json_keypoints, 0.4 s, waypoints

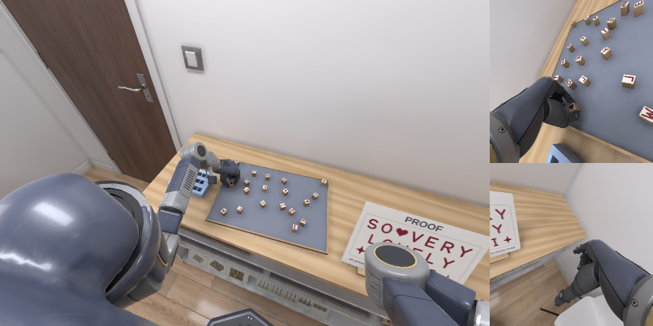R 334 -444 257, 0 0 -100, 68 -73 0, 72, tips 15 -12 123, 15 106 124, 6 44 75, -10 40 66, -22 39 60. L 496 358 32, 0 0 -100, -82 57 0, 6, tips 15 -32 125, 15 -61 126, 7 -44 74, -10 -40 65, -21 -39 59. Base. Head 32 47. Camera 101 43 701, 58 36 -73, 53 -85 0
{"right": {"points": [334.5, -444.2, 376.6, 302.9, -410.5, 256.7, 365.6, -477.7, 256.5], "thumb": [15.1, -12.3, 123.0], "index": [15.3, 105.5, 123.8], "middle": [6.0, 43.8, 74.6], "ring": [-9.8, 40.4, 66.3], "little": [-21.7, 39.1, 60.1]}, "left": {"points": [495.7, 358.4, 151.6, 485.1, 365.8, 31.6, 506.2, 351.2, 31.6], "thumb": [14.9, -31.8, 124.6], "index": [15.5, -60.9, 125.9], "middle": [6.6, -43.9, 73.9], "ring": [-9.5, -40.2, 65.2], "little": [-21.4, -39.3, 59.0]}, "base": [0.0, 0.0, 0.000], "head": [0.560, 0.821]}

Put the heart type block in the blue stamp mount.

{"right": {"points": [334.6, -444.1, 376.6, 303.1, -410.5, 256.7, 365.6, -477.6, 256.6], "thumb": [14.9, -12.0, 123.1], "index": [15.6, 105.6, 124.2], "middle": [6.0, 43.9, 74.7], "ring": [-9.8, 40.6, 66.5], "little": [-21.3, 39.8, 60.8]}, "left": {"points": [496.3, 359.7, 172.1, 487.8, 365.3, 52.1, 504.4, 354.1, 52.1], "thumb": [15.9, -41.8, 122.6], "index": [16.5, -51.9, 123.9], "middle": [6.6, -43.9, 69.4], "ring": [-9.5, -40.4, 60.9], "little": [-20.3, -39.3, 55.0]}}
